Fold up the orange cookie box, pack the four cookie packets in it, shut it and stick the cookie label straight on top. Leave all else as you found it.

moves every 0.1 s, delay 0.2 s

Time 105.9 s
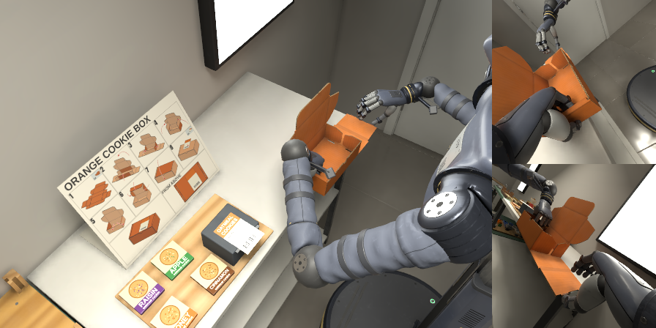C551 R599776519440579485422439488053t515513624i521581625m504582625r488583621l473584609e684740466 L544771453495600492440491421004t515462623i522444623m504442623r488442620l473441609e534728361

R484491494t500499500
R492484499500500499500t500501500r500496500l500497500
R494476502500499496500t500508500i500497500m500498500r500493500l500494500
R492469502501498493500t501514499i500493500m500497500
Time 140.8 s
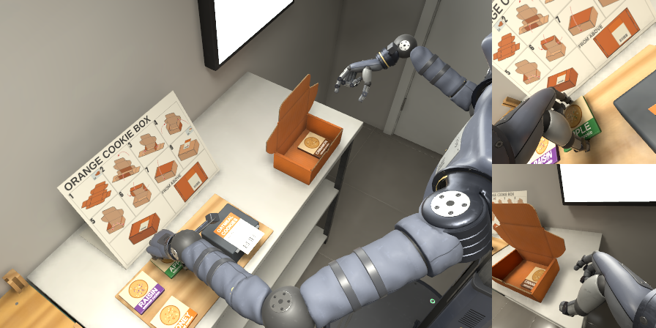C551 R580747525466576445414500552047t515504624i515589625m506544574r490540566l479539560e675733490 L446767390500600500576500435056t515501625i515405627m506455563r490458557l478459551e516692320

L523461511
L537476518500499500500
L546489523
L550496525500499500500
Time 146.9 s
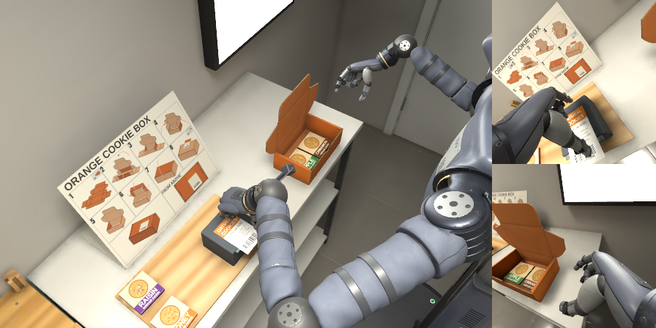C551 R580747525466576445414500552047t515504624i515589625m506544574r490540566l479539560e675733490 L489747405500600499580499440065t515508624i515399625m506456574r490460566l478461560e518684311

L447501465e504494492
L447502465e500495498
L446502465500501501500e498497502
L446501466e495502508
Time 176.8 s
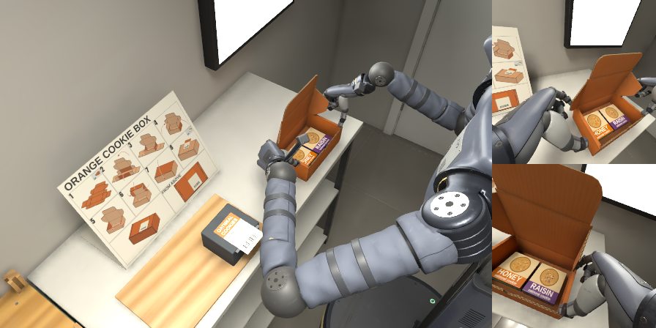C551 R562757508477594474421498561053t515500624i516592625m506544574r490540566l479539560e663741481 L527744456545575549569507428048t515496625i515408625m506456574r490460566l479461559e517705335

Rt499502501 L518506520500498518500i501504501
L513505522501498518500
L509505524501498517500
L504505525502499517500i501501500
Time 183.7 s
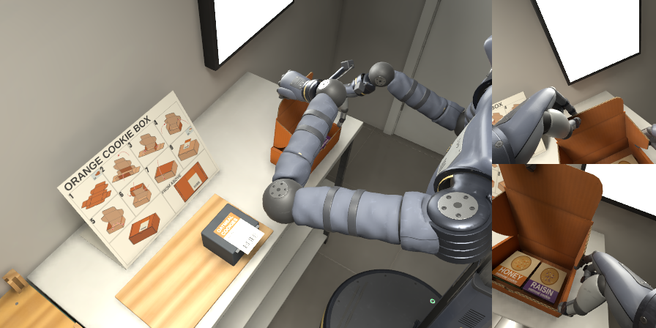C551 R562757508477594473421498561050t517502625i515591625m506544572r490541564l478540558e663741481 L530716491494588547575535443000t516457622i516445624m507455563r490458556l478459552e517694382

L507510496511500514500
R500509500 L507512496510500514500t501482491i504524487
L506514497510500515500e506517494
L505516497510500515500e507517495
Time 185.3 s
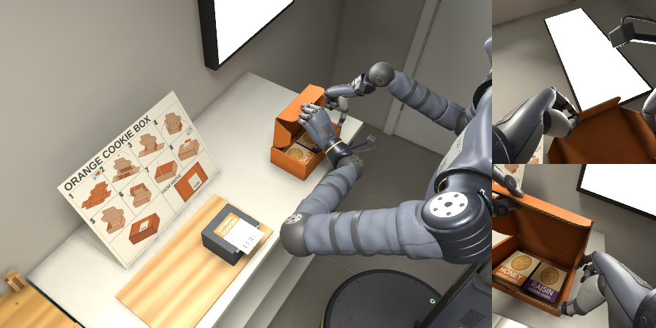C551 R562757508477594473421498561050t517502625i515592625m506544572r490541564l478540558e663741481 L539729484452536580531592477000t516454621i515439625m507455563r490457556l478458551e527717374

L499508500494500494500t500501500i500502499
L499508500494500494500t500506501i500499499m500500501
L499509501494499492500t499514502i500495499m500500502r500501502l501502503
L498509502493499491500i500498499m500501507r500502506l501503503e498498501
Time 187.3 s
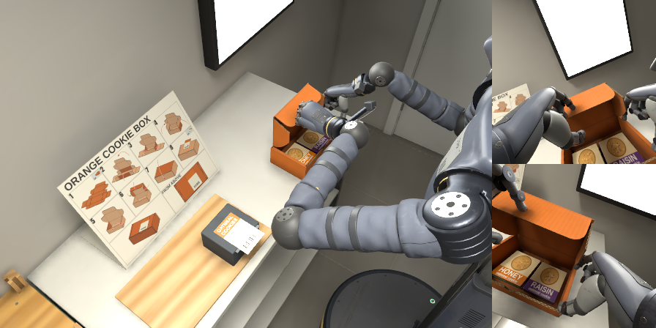C551 R562757508477594473421498561050t517502625i515591625m506544572r490541564l478540558e663741481 L542732482488585552572543446028t515483624i515423625m506457574r490460566l479461559e522709375

L489477509489500485500t500495500i500506500m500500499r500500499
L488481510489500485500t501488498i501512498m500500497r500500497l500499498
L486488511488500485500t500496500i500503500m500499500r499500500l500499500
L485493512488501484500t501489498i501510498m500500499r500500499l500499499
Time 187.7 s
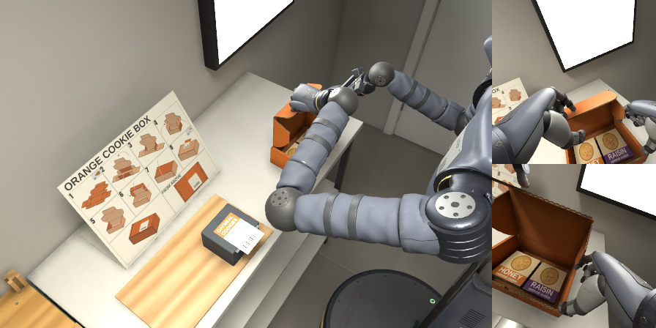C551 R562757508477594473421498561050t517502625i515591625m506544572r490541564l478540558e663741481 L539721484508593537579517441024t515481624i515427625m506457574r490460565l479461559e518699380

L485496512488501484500t500501501i500500501m500500502r500500502l500500501
L483497513489500485500t499503501i499498501
L481501515492500490500t499505501i499494501e504487516
L481504515496500494500l501500501
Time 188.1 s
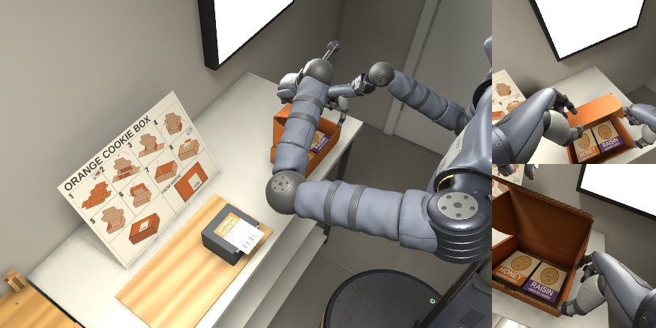C551 R562757508477594473421498561050t517502625i515591625m506544572r490541564l478540558e663741481 L534718488530593520579488440013t516473623i516434625m506457573r490460565l478460558e519692386

L487505510t500501500
L494503505
hold
L499501501
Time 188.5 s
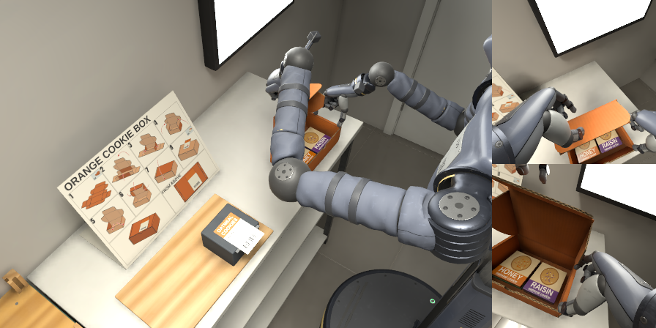C551 R562757508477594473421498561050t517502625i515591625m506544572r490541564l478540558e663741481 L528718492537592515577478441020t515478624i515429625m506457574r490460566l479461560e520689392

hold
hold
L498502502
hold
L498502502499500500500
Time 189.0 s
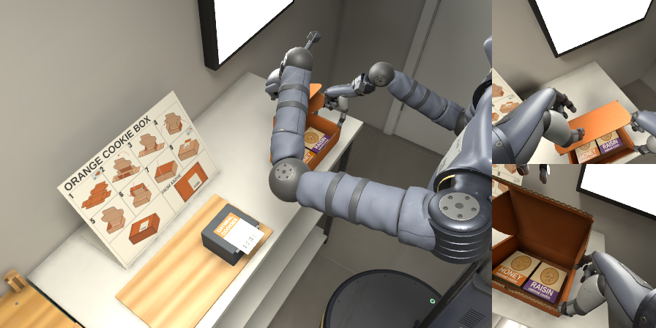C551 R562757508477594473421498561050t517502625i515591625m506544572r490541564l478540558e663741481 L528718492537592515578479441020t515478624i515429625m506457574r490460566l479461560e520689392

hold
hold
hold
R500510500 L500510500
R500511500 L501519499501500501500
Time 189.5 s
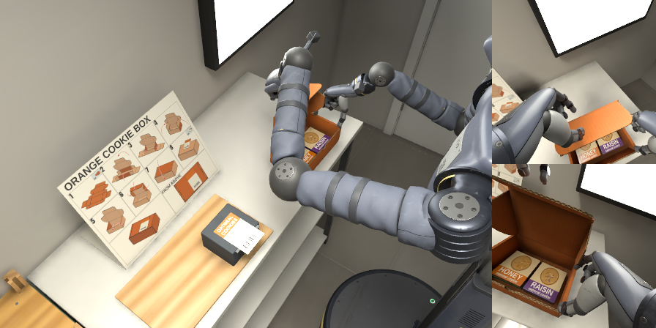C551 R562757508477594473421498561050t517502625i516591625m506544572r490541564l478540558e663741481 L528719492537592514578478441020t515478624i515429625m506457574r490460566l479461560e520689392

L501524499
L501522499501500501500
L504518497504500505500
L509513494507500510500t500499500
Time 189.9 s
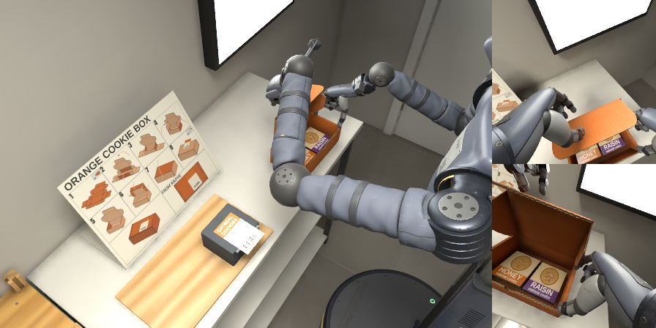C551 R562757508477594474421498561050t517502625i516591625m506544572r490541564l478540558e663741481 L529726492536592516578480441020t515478624i515429625m506457574r490460566l479461560e521694390

L512509491510500514500t499499500
L513507491511500515500e497513481
L514507491512500515500t499499500e498512483
L514509490512500515500
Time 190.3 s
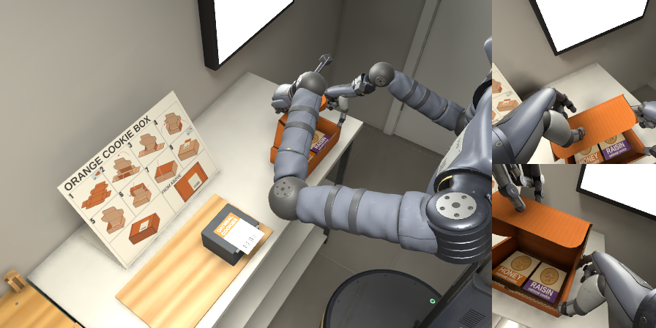C551 R562757508477594474421498561051t517502625i516591625m506544572r490541564l478540558e663741481 L532730488521594526579499439020t516478624i515429625m506457574r490460566l479461560e520699383

L515511490511500515500t499500500
L515512489511500515500
L515514490511500515500t498500500
L515515490512500515500t499496499i500505499
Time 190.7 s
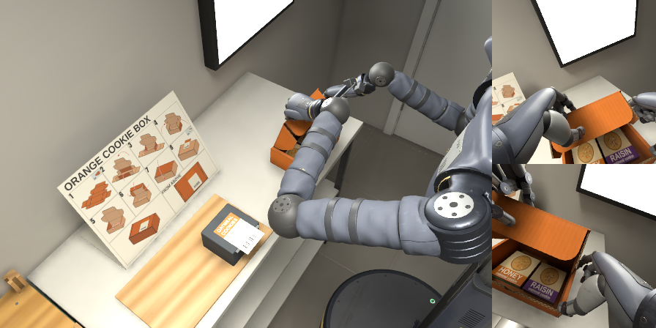C551 R562757508477594474421498561051t517502625i516591625m506544572r490541564l478540558e663741481 L538733484501591542577527441020t516477624i515427625m506457574r490460566l479461560e521706377

L513516491512500515500t500490498i501511498m500500497r500500497l500500498e510520489
L512517491511500515500t501483496i502517496e511519491
L511518492511500515500i502517496m500500497r500500497l501500497e512519492
L510518493512500515500t500489497i501512497m500500497r500500497e513519493
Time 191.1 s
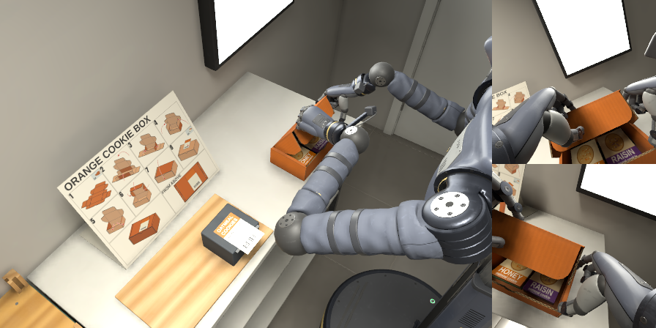C551 R562757508477594474421498561050t517502625i516591625m506544572r490541564l478540558e663741481 L543737480484582555569550447018t515475624i515428625m506457573r490460566l479461559e524713373

L509518495512500515500t500496500i501507499m500500497r500500497l501500498e513517495
L508518495511500514500t499500501i500504500m500500497r500500497l500500498e513515497
L506517496509500513500t499502501i500501500m500500497r500500497l500500498
L506517497508500511500
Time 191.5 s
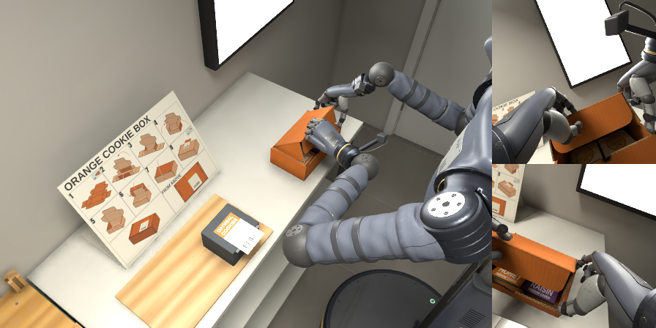C551 R562757508477594474421498561051t517502625i516591625m506544572r490541564l478540558e663741481 L547743477467566568556571458006t516466622i516435624m506457569r490460562l479461556e529721370

L505517497505500507500t500500499m500500501r500500501l501500500
R500510500 L504515498502500503500i500501500l500500501
R499506500 L502511499499500499500t500501500i501500500
R499502500499501498500 L501506500497500495500t500500501l500500501
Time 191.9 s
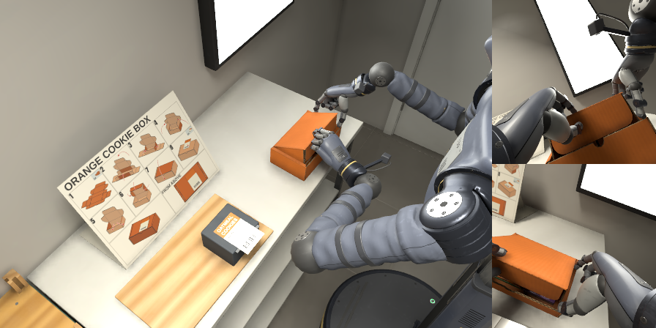C551 R562757508477594474421498561050t517502625i516591625m506544572r490541564l478540558e663741481 L550749475458552575544583466008t516468623i515433625m506457567r490460560l479460554e533726369

R499497502 L500504501495500493500t500502500i500500499
R500493504499501499500 L501503500495500493500t500504500i500498499
R503490506t499499500i500501500m500500502r500500502l501500501 L501503499495500494500t499511501i499492500m500500503r500500502l500500502
R505489507 L502503498494500493500t499509501m500500504e497497500
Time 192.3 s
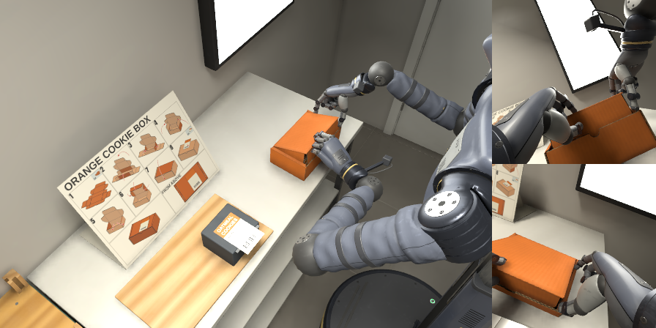C551 R562757508478594473421499562051t516502625i515592625m506544572r490541564l478540558e663741482 L551752474461557573548580463009t516469623i516431625m506457568r490460561l479461555e534727368

R505485507t500499500 L502505499493500491500t499509501i499492501m500500504r500500502
R504481505l500500501 L501507499492500489500m500500503r500500502l500500502
R502487503 L500509499491500488500t500504500i500498500m500500502r500500502
L500508500490500488500i500501500e496496502
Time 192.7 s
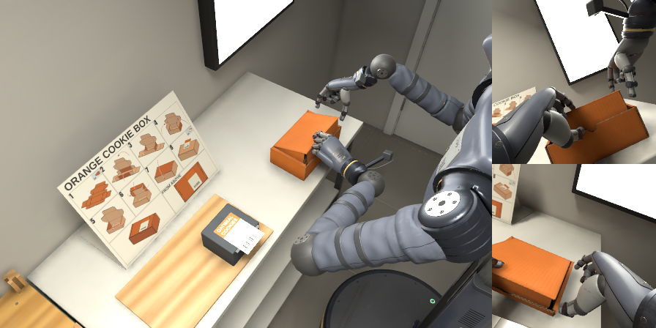C551 R564751511478594473422500562052t515501625i515593625m506544574r490541566l479539559e663739485 L552754474468567567556570457024t515478624i515421625m506457572r490460563l479461557e533726367

R500500500 L499508501490500488500i500502500r500500502l500500501e495494503
L499508501491500488500i500503500m500500501e496495503
L500508500493500490500e497497501
L500508500495500492500i500503500
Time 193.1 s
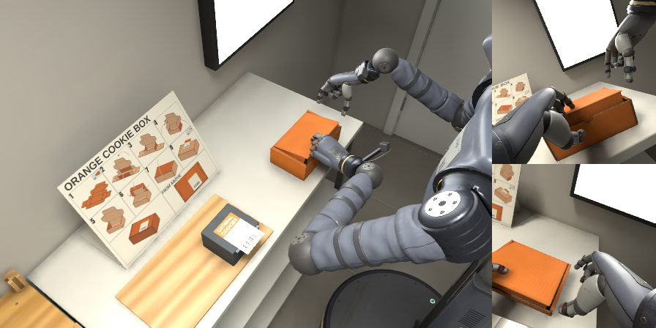C551 R564748511478594473422500562052t515501625i515593625m506544574r490541566l478539560e662739486 L553758473481580557567553448029t515482624i515419625m506457574r490460565l478461559e532725367

L500505500497500496500
L500503500i500504500
hold
Li500505500
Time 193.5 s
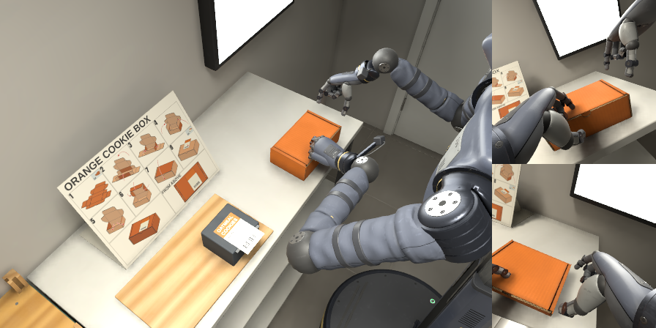C551 R564748512478594473422500562052t515501625i515593625m506544574r490541566l478539560e662739486 L553761473491586551573541445029t515482624i515420625m506457574r490460566l478461559e531724367

Li501505500
Li501506500
L500500500
L500493500499500499500
L500485500498500497500i500505500
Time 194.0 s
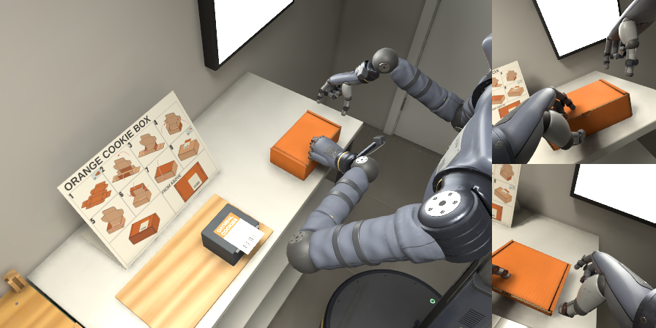C551 R564748512478594473422500562052t515501625i515593625m506544574r490541566l478539560e662739486 L553761473490586550573541445028t515482624i515421626m506457574r490460566l478461559e531724368

L498475501495500493500i500501500
L498470501492500489500i499499500e487482510
L499479501493500492500
Li500498500
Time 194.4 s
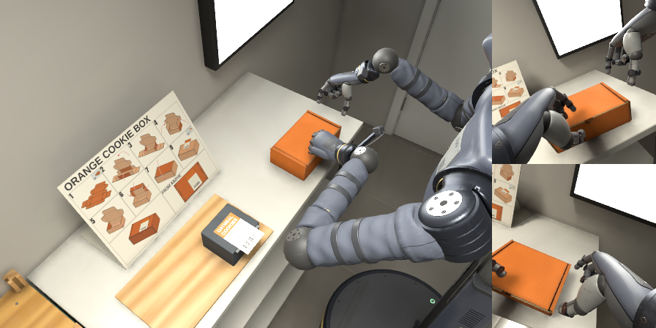C551 R564748512478594473422500562052t515501625i515593625m506544574r490541566l478539560e662739486 L553753473497589546575532443026t515482624i515426625m506457574r490460566l478461559e529722368

L501499500i500499500
hold
hold
Lt500503501i501495501m500500504
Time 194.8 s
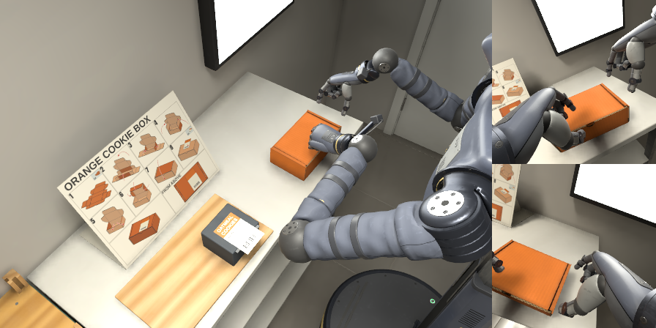C551 R564748512478594473422500562052t515501625i515593625m506544574r490541566l478539560e662739487 L553750473501591541577526441027t515482624i515424625m506457574r490460566l478461559e526718371

Lt500512502i503486502m499496522
Lt500522501i505480501m498475542
Lt500525499i506476498m499451544
Lt500519497i506484497m501442528
Lm502463509
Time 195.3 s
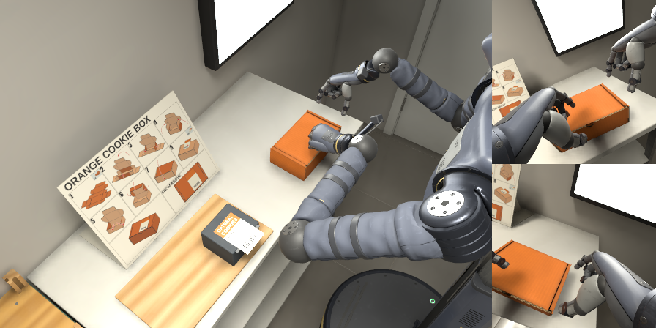C551 R564748512478594473422500562052t515501625i515593625m506544574r490541566l478539560e662739487 L553750473501591541577526441047t515494626i518411627m505453597r490460566l478461559e526718371

Li502497499m502480500
hold
R499499501500499500500t500503500i500496500 L500500498t500496501i500506501m500505500
R494493507501494500500t500511500i500489500 L498497485502497506500t500488501i500513501m500512500
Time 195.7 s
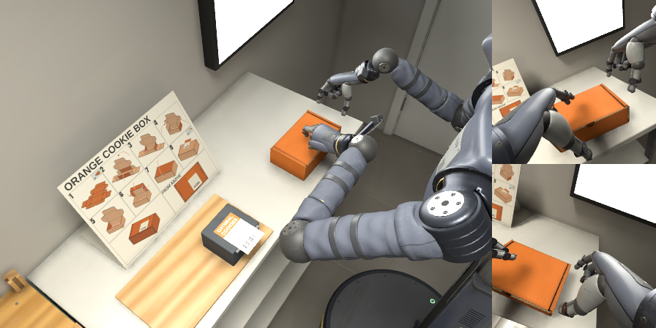C551 R564748512478594473422500562052t515501625i515593625m506544574r490541566l478539560e662739487 L553750473501591541577526441096t515513623i524395624m506398625r490460566l478461559e526718371

R490488512501489500500i500488500 L495494471504493513500t500486501i500515501m500512500
R490489511501485500500t500510500i500495500 L494494463504492516500t500486500i500512500m500512500e500505481
R493494507502483500500t500502500i500495500 L494494461504493516500t500487500i500511500m500512500e499503480
R495497505502482501500t500502500i500496500 L492496459506494516500t500487500i500511500m500512500e497502474
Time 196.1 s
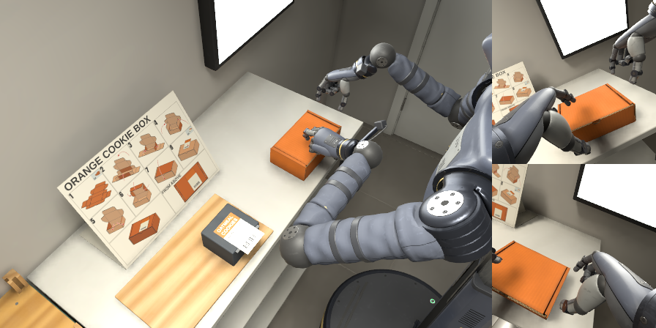C551 R562746514481594472417500555040t515509625i515583625m506544574r490541566l478539560e660736491 L552748467491589544577534446081t515502624i523407626m506405625r490460566l478461559e527719367

R496498504502481501500t500502500i500495500 L490499456507495516500t500487500i500511500m500512500e496501466
R495497504502481501500t500503500 L486501453507498516500t500488500i500512500m500512500e494496456
R495498503502482500500t500504500i500497500 L483504451508501515500t500490500i500512500m500512500e493489448
R495499502502482500500t500504500i500498500 L481507451509504514500t500491500i500511500m500511500e493483444
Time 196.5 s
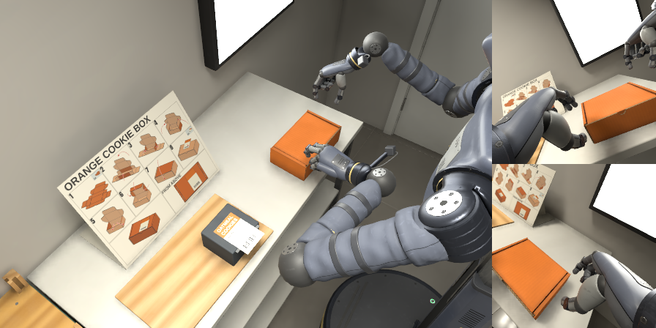C551 R560744517488595470405498531033t515513625i515578625m506544574r490541566l478539560e656732498 L548746449466580549570556456051t515487624i523420626m506420625r490460566l478461559e525720356

R496498503502482500500t500502500i500497500 L480508451509505513500t500492500i500506500m500505500e496479444
R496498503502481500500t500508499i501491499m500500498r500500498l501500499 L480507452509505513500t500497500i500503500m500504500e500478447
R496499503502481501500t500502500i500498500m500500501r500499500l501500500 L480507452509505512500t500497500e504478452
R496499503502482501500t500507499i500494499m500500499r500500499l500500499 L480508452509505512500i500502499m500502499r500500499e505478458
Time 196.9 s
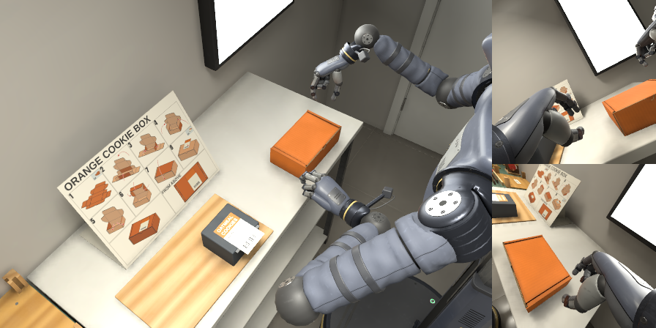C551 R558743518497596471400497500027t515517625i515575625m506544574r490541566l478539560e649726505 L538748426452563562553577463025t515474624i523434626m506433625r490460566l478461559e523711327

R496499502502482500500t500499500i500501500m500500501r500500501l500500501 L480508452509506513500t501492498i500505498m500505498r500499498l501500498e506480465
R496499502502481500500t499500500i500502500 L480508452510506513500t500499500i501500500m500500501r499500500l501500500e510484467
R496499502502481500500t500499500i500501500 L480508453509505513500i500498501m500499501e513489470
R496498503502482500500i500501500 L480508453509505513500r500500501
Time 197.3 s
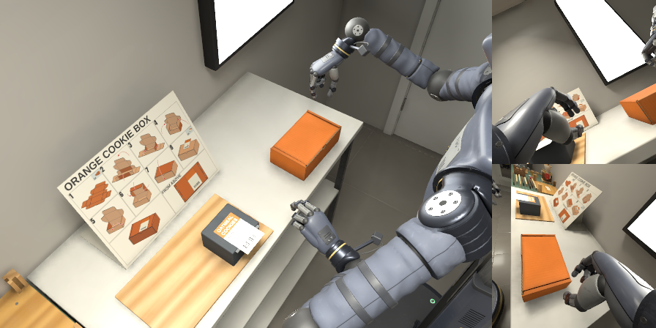C551 R557743519503596474403497476019t515522624i515570625m506543573r490540565l478539559e644723507 L530750408448547572537588470020t515471624i523436625m506436624r490460565l479461559e525704314

R497499503502482500500i499501500 L479508455510505512500
R497499503502482500500t500505500i500497500r500500499l500500499 L475510466510504511500
R496499502502481500500t500502500i500498500r501500500 L471511480509503510500
R496499502502481500500t500504500i500496500r500500499 L472511498508501508500
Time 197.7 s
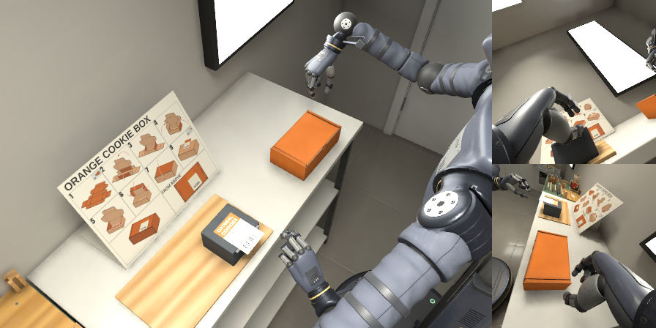C551 R555742521511597479415498447021t515521624i515572625m506544574r490540566l479539560e634717511 L520753386448523582515597482022t515472624i524434626m506435625r490460566l479461559e529701305

R496499503501483500500t500499500i500500501r500500501l501500500 L475510511506500505500
R498500502501490500500t500505499i500496499m500500499r500500499 L485506512503499502500
Rt500499500i500501500m500500501r500500501
R501499499500499500500m500500501
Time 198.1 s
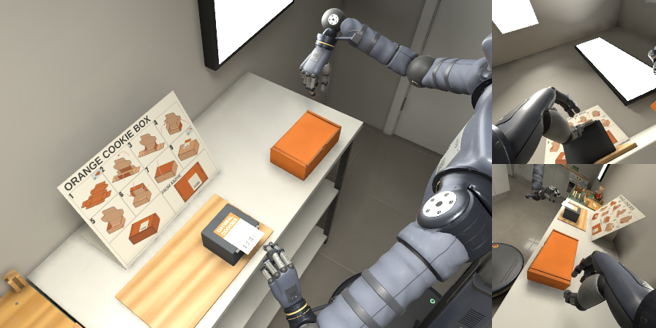C551 R554742522515598484430499429017t515525624i515569625m506544574r490540566l478539559e627714512 L510757385448510585505600492022t515472624i523434626m506435625r490460566l479461559e528707310

Rm500500501
R500500500
hold
Rt500499500
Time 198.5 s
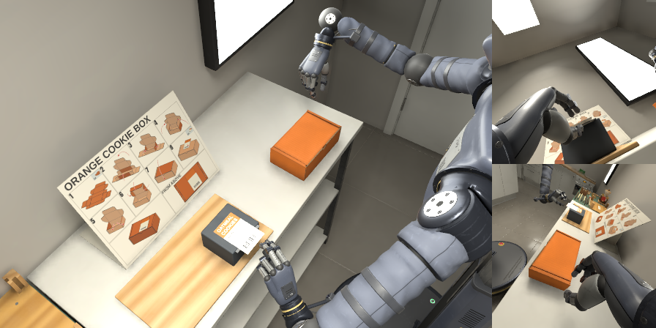C551 R554742522515598485433499426017t515524624i515570625m506543575r490540566l479539559e626713512 L509757387448509585505600493022t515472624i523434626m506435625r490460566l479461559e528708311

L501499499
R501500501
hold
hold
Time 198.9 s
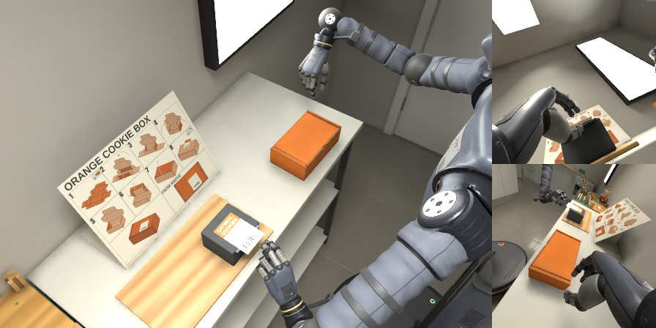C551 R554742522516598485433499426018t515524624i515570625m506543575r490540566l479539559e626713512 L508757387447509585505600492022t515472624i523434626m506435625r490460566l479461559e528708311

hold
L494500505t500499500i500501500m500501500
L488500509
L485500511t501494499i500503499m500503499r500500499
